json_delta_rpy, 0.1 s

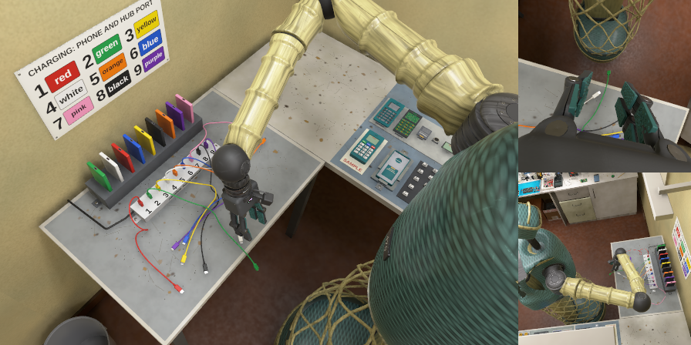R 481 -85 154, -30 12 -95, 32 95 2, 52. Camera 382 350 1117, 11 -52 -84, -94 -32 7

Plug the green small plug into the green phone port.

{"arm": {"position": {"x": -0.9, "y": 8.6, "z": -21.8}, "rotation": {"roll": -0.3, "pitch": 0.5, "yaw": -0.9}}}
